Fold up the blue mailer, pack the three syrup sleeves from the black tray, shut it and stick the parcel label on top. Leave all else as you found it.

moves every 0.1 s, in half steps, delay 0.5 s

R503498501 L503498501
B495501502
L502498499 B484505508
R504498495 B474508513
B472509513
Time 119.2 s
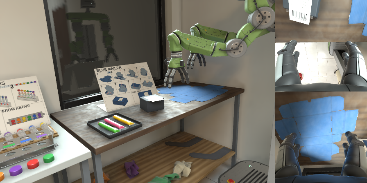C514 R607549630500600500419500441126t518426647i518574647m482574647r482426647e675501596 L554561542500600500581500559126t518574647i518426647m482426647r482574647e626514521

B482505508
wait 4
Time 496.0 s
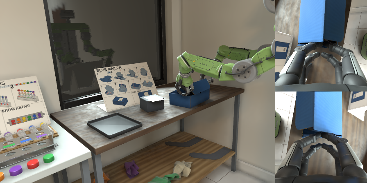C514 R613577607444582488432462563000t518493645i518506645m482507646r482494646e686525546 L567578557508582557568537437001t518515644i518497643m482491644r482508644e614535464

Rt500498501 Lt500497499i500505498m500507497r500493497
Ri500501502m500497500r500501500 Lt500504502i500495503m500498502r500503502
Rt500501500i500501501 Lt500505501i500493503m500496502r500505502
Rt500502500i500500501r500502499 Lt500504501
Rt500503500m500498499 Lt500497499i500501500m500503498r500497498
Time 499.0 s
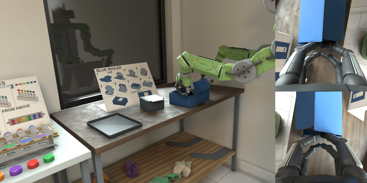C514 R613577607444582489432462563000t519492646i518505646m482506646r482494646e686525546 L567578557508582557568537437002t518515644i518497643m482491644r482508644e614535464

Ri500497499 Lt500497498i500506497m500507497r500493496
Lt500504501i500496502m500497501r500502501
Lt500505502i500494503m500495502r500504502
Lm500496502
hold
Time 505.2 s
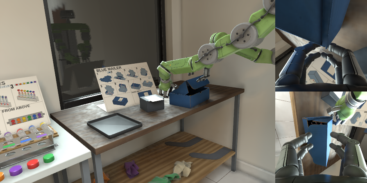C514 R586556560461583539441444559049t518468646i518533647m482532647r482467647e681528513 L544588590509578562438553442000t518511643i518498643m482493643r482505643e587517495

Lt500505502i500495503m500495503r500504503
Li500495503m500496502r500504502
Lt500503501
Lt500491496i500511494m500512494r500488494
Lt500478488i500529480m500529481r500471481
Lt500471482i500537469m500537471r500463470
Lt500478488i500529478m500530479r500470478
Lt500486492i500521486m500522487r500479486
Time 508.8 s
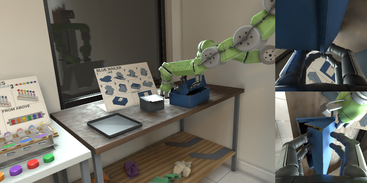C514 R577568569468589533437454562049t518468646i518533647m482532647r482468646e669525520 L546590588508578562439553442000t518511642i518498642m482493642r482505642e590521492

R511524491511500512500t500507498i500491498m500490498r500510498 Lt500479488i500529478m500530478r500470478
R511520491512500514500 Lt500486493i500521486m500522486r500478486
Rt500506499 Lt500493497i500513493m500513493r500487493
R505504497504500502500t500503500i500493499r500505499 Lt501500500i500504499m500504499r500496499
Rm500493499r500503499 Lt500506502i500495503m500495503r500505503
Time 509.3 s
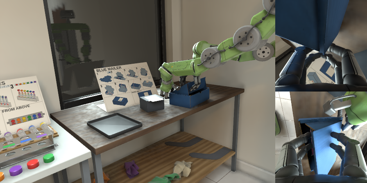C514 R577574569475593525434464566051t518467647i518533646m482533647r482467647e663521524 L546590588508578562439553442000t518509641i518499642m482495642r482504642e590521492

Rt500500501i500497500m500496500r500501500 Lt500506502
Rt500499500i500499500m500498500r500499500
Rt500499500 Lt500492497i500511494m500512494r500488494
Rt500499500i500500501m500499500r500498500 Lt500478489i500529480m500530481r500470481
Rt500499500m500499500 Lt500470482i500537469m500539470r500462470
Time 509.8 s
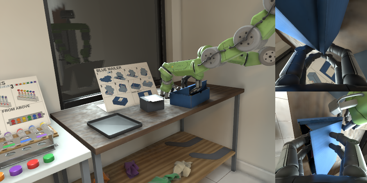C514 R578576568468589532437455563042t518472646i518530646m482530646r482472646e669527520 L546590588508578562439553442000t519510643i518498643m482493643r482505643e590521492

Ri500500501 Lt500478487i500528478m500531478r500469478
Rm500499500r500499500 Lt500485492i500520487m500522486r500478486
Ri500501500m500499500 Lt500493496i500512494m500513493r500486493
Rm500499500 Lt500500499i500502499m500504498r500496498
Ri500500499 Lt500505502i500495503m500496502r500504502
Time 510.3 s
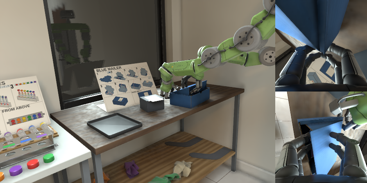C514 R578576568468589532437455563046t518469646i518531646m482531646r482469646e670527520 L546590588508578562438553442000t518510643i518500642m482494642r482504642e590521492

Ri500498500r500502501 Li500494503
Rt500503500i500495499m500495499r500505500
Rt500505499i500494499m500494499r500507499 Lt500493497i500510495m500511495r500490495
Rt500504499i500495499m500495499r500505499 Lt500479490i500528482m500528483r500473483
Rt500502500i500497500m500497500r500502500 Lt500471482i500538469m500537471r500463470
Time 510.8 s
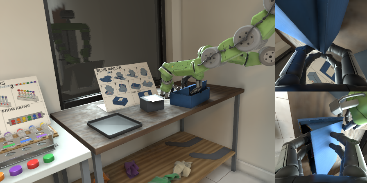C514 R578577568468589532437455563049t518468646i518532647m482532647r482468646e670527520 L546590588508578562438553442000t518511643i518499643m482493643r482505643e590521492

Rt500499500i500499500m500498500r500499500 Lt500478487i500530477m500531477r500469477
Rm500499500 Lt500485491i500522485m500522485r500477485
Ri500499500 Lt500492496i500513493m500514493r500486493
Ri500501500m500499500 Lt500499499i500504498m500504498r500495498
Ri500499500m500499500 Lt500505502i500495503m500495503r500505503
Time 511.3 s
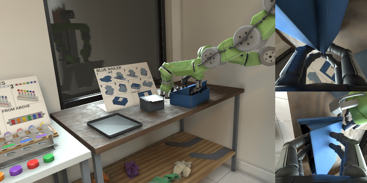C514 R578577568468589532437455563045t518470646i518531646m482531646r482470646e670527520 L546590588508578562439553442000t518509643i518499643m482495643r482505643e590521492

Rt500502500i500498500m500498500r500503500 Lm500496502r500504502
Rt500503499i500496499m500496499r500504499
Lt500493497i500510495m500511495r500489495
Rt500502500i500497500r500503500 Lt500479489i500527481m500528482r500472482
Ri500498500m500498500r500501500 Lt500471482i500537468m500538470r500463470
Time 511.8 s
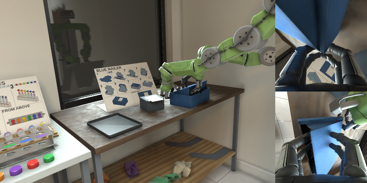C514 R578577568468589532437455563048t518468646i518532646m482532646r482468646e670527520 L546590588508578562438553442000t518510643i518498643m482493643r482505643e590521492

Rt500501500i500499500 Lt500478487i500530477m500531477r500469477
Rm500499500 Lt500485492i500522486m500522486r500478486
Rt500500501i500500501m500499500r500501500 Lt500492496i500513493m500514493r500487493
Rr500499500 Lt500499499i500504498m500504498r500496498
Rm500500501 Lt500505502i500495503m500495503r500505503
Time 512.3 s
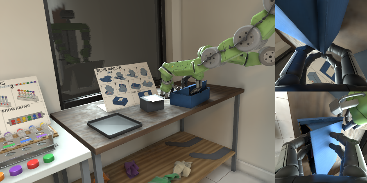C514 R578577568468589532437455563046t518469646i518531646m482531646r482469646e670527520 L546590588508578562439553442000t518509643i518499642m482495642r482504642e590521492

Rt500500499 Li500495502m500496502r500504502
Ri500500499 Lt500503501
Lt500493497i500510495m500511495r500489495
Rt500503500i500499499m500498499r500503500 Lt500479490i500527482m500528483r500472483
Rt500505499i500495499m500494498r500507499 Lt500471482i500537469m500537470r500463470
Rt500507499i500492499m500492498r500509499 Lt500477486i500531476m500532476r500468476
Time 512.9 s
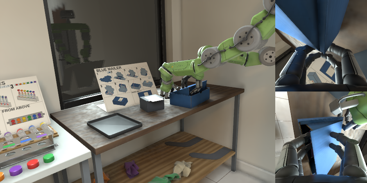C514 R578576568468589532437455563048t518467647i518532647m482532646r482468647e670527520 L546590588508578562438553442000t518511643i518498643m482493643r482506643e590521492

Lt500484491i500523484m500523485r500477484
Rr500506499 Lt500491496i500514492m500514493r500486492
R503500498t500502499i500495499m500495499r500503499 Lt500498499i500505498m500505498r500495498
Rt499500500i500497500m500497500r500501500 Lt500505502i500495503m500495503r500505503
Rt500499500i500499500m500498500r500499500 Lt500505501r500504502
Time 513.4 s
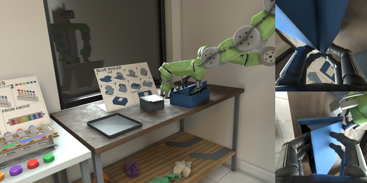C514 R578577568468589532437455563048t518468646i518532646m482532646r482468646e670527520 L546590588508578562438553442000t518509643i518499643m482495642r482504642e590521492

Rm500499500r500498500
Rt500499500i500499500m500499500 Lt500492497i500511494m500512494r500488494
Rt500499500i499500500m500499500r500499500 Lt500478489i500529480m500530481r500471481
Rm500499500 Lt500471483i500537469m500538470r500463470
Rm500499500 Lt500477486i500530475m500531476r500469476
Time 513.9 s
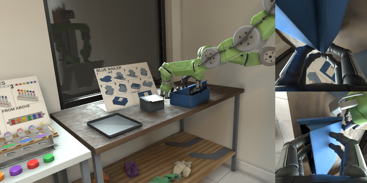C514 R578576568468589532437455563043t518471646i518530646m482530646r482472646e670527520 L546590588508578562439553442000t518511643i518498644m482493643r482506643e590521492

Rt500501500r500502500 Lt500484491i500523484m500523485r500477485
Rt500503500i500497500m500497500r500504500 Lt500491495i500514491m500514492r500486492
Ri500496499m500496499r500504499 Lt500498499i500505498m500505498r500495498
R503500501495498496500t500501500i500499500m500498500r500501500 Lt500506502i500495503m500495503r500505503
R504498500491496492500t500499500i500501500m500501500r500499500 Lm500496502
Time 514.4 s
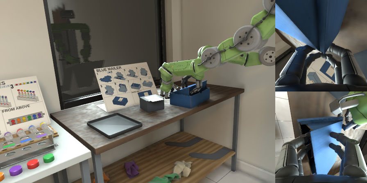C514 R578577568468589532437455563047t518468646i518531646m482531646r482468646e670527520 L546590588508578562438553442000t518509643i518499643m482495642r482504642e590521492

R505496497488496486500t500497500i500502500m500502500r500497500
R507498496487498485500t500497500i500502500m500502500r500497500 Lt500490496i500513493m500514493r500486493
R507498496488500486500t500497500i500502500m500502500r500497500 Lt500477488i500530479m500531480r500469480
R508500493489500488500t500495500i500504500m500505500r500495500 Lt500471482i500537469m500537471r500463470
R508502493489500488500t500489500i500510500m500511500r500489500 Lt500479487i500528478m500529479r500471478
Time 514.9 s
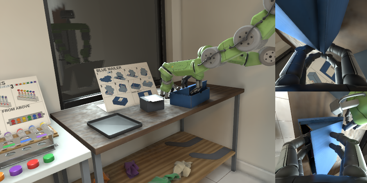C514 R578577568469590531436456563047t518469646i518531646m482532646r482469646e669527520 L546590588508578562438553442000t518511643i518498644m482493643r482506643e590521492

R509504492490500490500t500488500i500510500m500511500r500489500 Lt500486492i500520486m500521487r500479486
R509508492492500493500t500494500i500509500m500509500r500493500 Lt500493497i500511494m500512494r500488494
R509514492495500496500t500499500i500506500m500506500r500498500 Lt500501500i500502499m500502499r500498499
R509520492t500502500i500503500m500503500r500501500 Lt500505502i500495502m500495502r500504502
R509522495499500498500i500501500m500501500 Lt500505501i500495502r500504502
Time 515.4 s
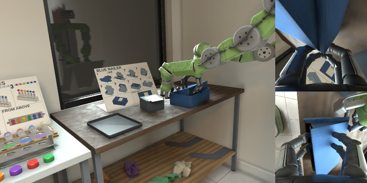C514 R579576567479596521431471566059t518463646i518538646m482537646r482463647e664521524 L546590588508578562439553442000t518509643i518499643m482495642r482504642e590521492

R505522497i500499500m500499500 Lt500503501i500496502
R505524497i500497501m500497500 Lt500490496i500513493m500514493r500486493
R503524498i500496501m500496500 Lt500477489i500530480m500531481r500469480
R503524498i500495501m500495501 Lt500471483i500537470m500537472r500463471
R503520498i500494501m500495501 Lt500479488i500529479m500529480r500471479
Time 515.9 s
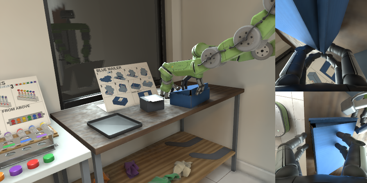C514 R581579565484598515429478567080t518454646i518550646m482550646r482454647e662520525 L546590588508578562438553442000t518511643i518498643m482493643r482506643e590521492

R505518497i500494501m500495501 Lt500486493i500520487m500521488r500479487
R505510497 Lt500493496i500512493m500512494r500488493
R503498498i500492500m500494500 Lt500500499i500502500m500502500r500497499
R504478500i500491500m500492500 Lt500505502i500495503m500495503r500504502
R503458498i500491500 Lm500495502
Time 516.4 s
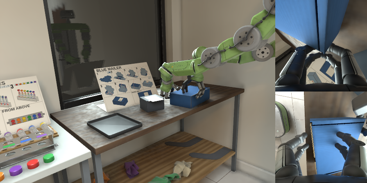C514 R582584565484598515429478567078t518455646i518549646m482548646r482454647e663522524 L546590588508578562438553442000t518509643i518499642m482495642r482504642e590521492

R502448499i500499500m500499500 Lt500503501m500497501
R503456498i500502500m500502500 Lt500490495i500513492m500514492r500486492
R503474498i500504500m500503500 Lt500477488i500530479m500531480r500470480
Lt500472483i500537469m500537471r500463471
R500498500 Lt500479488i500529479m500529480r500471480
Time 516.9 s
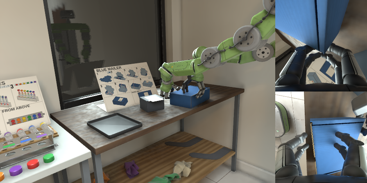C514 R582583564485598515429478567073t518455646i518544647m482544646r482454647e663521524 L546590588508578562439553442000t518511643i518498644m482493643r482506643e590521492

Lt500486492i500521486m500521487r500479487
Lt500493497i500512494m500512494r500488494
Lt500500499i500502499m500502499r500498499
Lt500505502i500495503m500495503r500505503
Lt500505501m500496502r500504502
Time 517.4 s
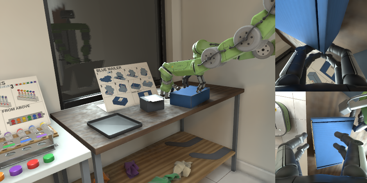C514 R582574564485598515429479567073t518455646i518544647m482544646r482454647e663518524 L546590588508578562438553442000t518508643i518499642m482495642r482504642e590521492

hold
Lt500491497i500512494m500513494r500488494
Lt500478489i500529480m500530481r500471481
Lt500471483i500538469m500538471r500463471
Lt500477486i500531475m500531476r500469476
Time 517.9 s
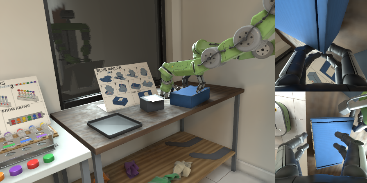C514 R582574564485598515429479567074t518455646i518545647m482545646r482454647e663518524 L546590588508578562438553442000t518512644i518496644m482492644r482507644e590521492

Lt500484491i500523484m500523485r500477485
Lt500491495i500514491m500514492r500486492
Lt500498499i500505498m500505498r500495498
Lt500505502i500495503m500495503r500505503
Lt500505501i500495502m500496502r500504502
Lt500504501
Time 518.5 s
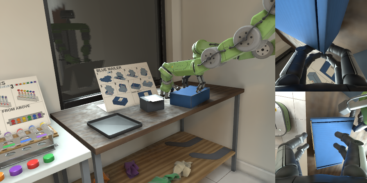C514 R582574564485598515429479567074t518455646i518545647m482545646r482454647e663518524 L546590588508578562438553442000t518509643i518499643m482494642r482505642e590521492

Lt500493497i500510495m500511495r500489495
Lt500479490i500528482m500528483r500472483
Lt500471482i500538469m500537470r500463470
Lt500478487i500530477m500531477r500469477
Lt500485491i500522485m500522485r500478485
Lt500492496i500513492m500513493r500487493
Lt500499499i500504498m500504498r500496498
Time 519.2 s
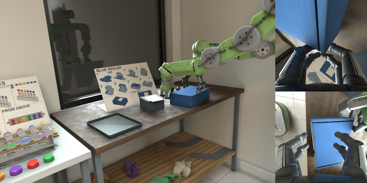C514 R582574564485598515429479567074t518455646i518545647m482545646r482454647e663518524 L546590588508578562438553442000t518511643i518498643m482493643r482505643e590521492

Lt500505502i500495503m500495503r500505503
Lm500496502r500504502
hold
Lt500493497i500510495m500511495r500489495
Lt500479490i500527482m500528483r500472483
Lt500471482i500537468m500539470r500462470
Lt500477487i500530476m500532477r500468477
Lt500485491i500522485m500523485r500477485
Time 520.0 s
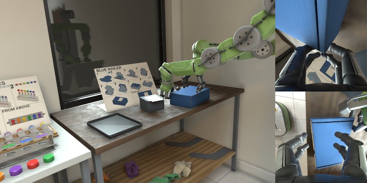C514 R582574564485598515429479567074t518455646i518545647m482545646r482454647e663518524 L546590588508578562438553442002t518514644i518495645m482491644r482508644e590521492

Lt500492496i500513492m500514492r500486492
Lt500499499i500504498m500505498r500495498
Lt500505502i500495503m500496502r500504502
hold
Li500496502r500503501
Lt500489495i500515491m500516492r500485492
Lt500476487i500531477m500532479r500469478
Lt500472482i500536470m500537471r500463471
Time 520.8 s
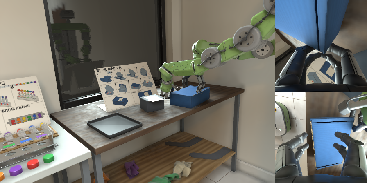C514 R582574564485598515429479567074t518455646i518545647m482545646r482454647e663518524 L546590588508578562438553442000t518510643i518498643m482493643r482505643e590521492

Lt500478486i500530476m500531476r500469476
R504494500 L502494499t500483489i500525482m500526482r500474482
R505466501 L495486503t500493495i500512491m500513491r500487491
R515438510 L488472507t500513501i500486502m500488501r500512501
R542440536498500501500 L484448500t500526503i500466505m500470504r500531504
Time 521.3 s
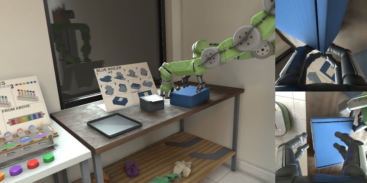C514 R582574564485598515429479567074t518455646i518545647m482545646r482454647e663518524 L546590588508578562438553442000t518509643i518499642m482495642r482504642e590521492

R575464563497500502500 L481428488t500526504i500464506m500469505r500532505
R594480580495498503500e551514528 L474414462502496499500t500516503i500475504m500478504r500523504
R601486583495498503500 L470410436502490496500t500504501i500491501m500492501r500508501e501522453
R602494577 L473432409509472488500t500499500i500499499m500499500r500501500
R607504565 L480464389516454479500t500498500i500502499m500502500r500498500
R614506545499500498500 L484482380523442475500t500497500
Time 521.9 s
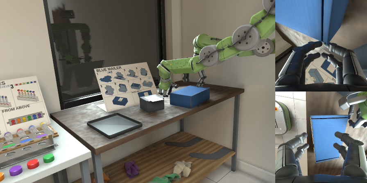C514 R586565568484598514429479567074t518455646i518545647m482545646r482454647e665515525 L543585589508578563438553442015t518520643i518489644m482486643r482513643e588519493

R622518527500500496500 L488494380524438474500i500502500m500503500r500497500
R625524516500502493500 L490508383524438474500
R625526513500502493500 L490520386523438473500t500499501i500502500m500502500r500498500
R625526513500502493500 L489530393523440475500
R616524514500500493500 L489530405520446479500t500499500r500499500
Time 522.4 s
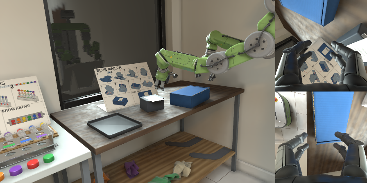C514 R611562588482598511429479567074t518455646i518545647m482545646r482454647e679520531 L536567571501573568455561435052t518534646i518466647m482465647r482535647e593528477

R574516508500500493500 L494522434514464485500t500499500i500501500m500501500r500499500
L496512465507482492500m500501500
L497506488502492496500t500499500i500501500m500502500r500498500
Li500501500r500499500
Lm500501500
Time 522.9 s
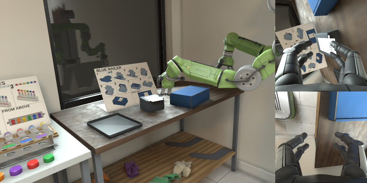C514 R643568593486598511429482568074t518455646i518545647m482545646r482454647e695525525 L532568542476560576507579439047t518532647i518468647m482468647r482532647e613541455

hold
R503498498
hold
L501510502506502503500t500495500i500505500m500505500r500495500
L499530510519502510500
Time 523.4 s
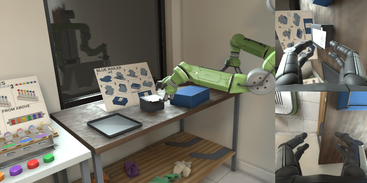C514 R652570594489599511428484568074t518455646i518545647m482545646r482454647e698526523 L530572532467557575524582448045t518530647i518469647m482470647r482530647e619544450

L496546514529500514500t500495500i500505500m500505500r500495500
L493550516531500514500t500495500i500505500m500505500r500495500
L490544519528498512500t500495500i500505500m500505500r500495500
L488532523521498509500t500495500i500505500m500505500r500495500
L488520528513498506500t500495500i500505500m500505500r500495500
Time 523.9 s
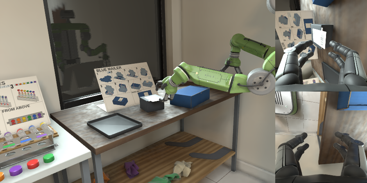C514 R653570594489599511428484568074t518455646i518545647m482545646r482454647e698526523 L531572533467556576523583449043t518529647i518470647m482471647r482530647e620544449

L486508529t500495500i500505500m500505500r500495500
L490502527t500495500i500505500m500505500r500495500
L494498517t500495500i500505500m500505500r500495500
L498498508t500495500i500505500m500505500r500495500
Lt500495500i500506500m500505500r500495500
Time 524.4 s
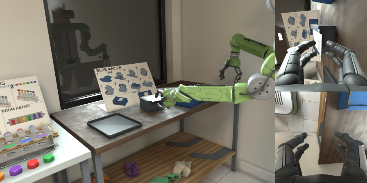C514 R653570594489599511428484568074t518455646i518545647m482545646r482454647e698526523 L528583538462534586514594469027t518521647i518478647m482478647r482522647e620548449

Lt500495500i500506500m500506500r500495500
Lt500495500i500506500m500506500r500495500
Lt500495500i500506500m500506500r500495500
Lt500495500i500506500m500506500r500495500
Lt500498500i500502500m500502500
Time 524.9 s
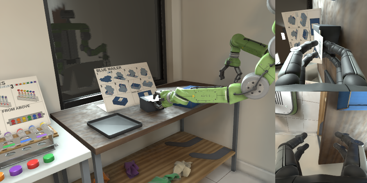C514 R653570594489599511428485568074t518455646i518545647m482545646r482454647e698526523 L525584544461531587513595472012t518513647i518485647m482485647r482515647e616548452

Lt500488493i500518490m500518490r500483491
L501496502t500477485i500534477m500533477r500468479
L501492502t500469478i500543465m500543465r500460467
L501484502i500541467m500541467r500462469
L501474502t500471480m500540468r500462470
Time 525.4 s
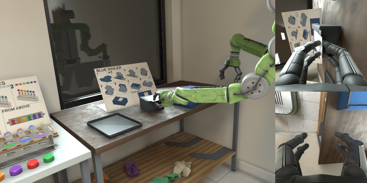C514 R653570594489599511428485568074t518455646i518545647m482545646r482454647e698526523 L525584544461531587513595472000t518507647i518492648m482492647r482508647e616548452

L499460503i500540468
L498450508497500499500t500472481r500463471
L495444512496500498500
L495444512496500498500
L496452509497500499500
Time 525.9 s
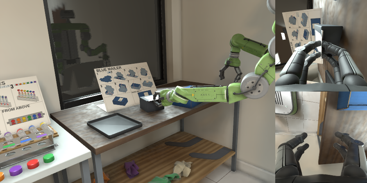C514 R653570594489599511428485568074t518455646i518545647m482545646r482454647e698526523 L525583545461531587513595472000t518504645i518495646m482495646r482505645e615548452

L499464505
L501478502
hold
hold
hold
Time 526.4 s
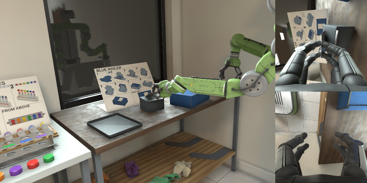C514 R653570594489599511428485568074t518455646i518545647m482545646r482454647e698526523 L524571547461533586514594470000t518504645i518495646m482495646r482504645e615546453

hold
hold
L499500498
hold
hold
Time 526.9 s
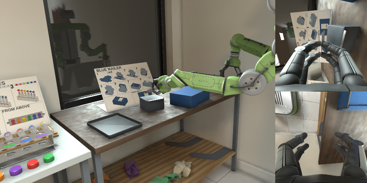C514 R653570594489599511428485568074t518455646i518545647m482545646r482454647e698526523 L524566548461534586514594469000t518504645i518495646m482495646r482504645e614545454

hold
L529494511493488495500
L557488523487476489500
L572480528484472488500
L572478528484470488500
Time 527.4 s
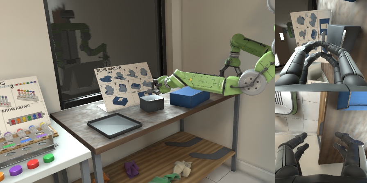C514 R653570594489599511428485568074t518455646i518545647m482545646r482454647e698526523 L524566548461534586514594469000t518504645i518495646m482495646r482504645e614545454

L571480531484470488500
L575484533485470490500
L586486541486474492500
L597490548489478493500
L604494553
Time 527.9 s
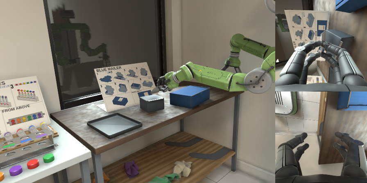C514 R653570594489599511428485568074t518455646i518545647m482545646r482454647e698526523 L534564552452544575525590463000t518504645i518495646m482495646r482504645e621543453

L605500555499494498500
L606504556
L605504557503500501500
L601508555r500463473
L594516547
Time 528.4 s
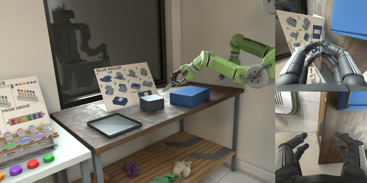C514 R653570594489599511428485568074t518455646i518545647m482545646r482454647e698526523 L556561563440557557540582461000t518504645i518495646m482495646r482504645e625539457

L566534531
L537550511
L516550495497502495500
L508536491492502491500
L506526490491500489500
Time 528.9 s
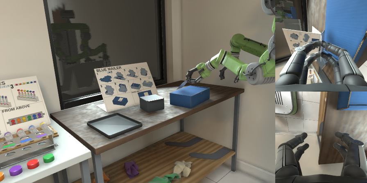C514 R653570594489599511428485568074t518455646i518545647m482545646r482454647e698526523 L583563577439556557541583462000t518504645i518495646m482495646r482504645e629539465

L505518493491500489500
L503510494
hold
L501500497
hold
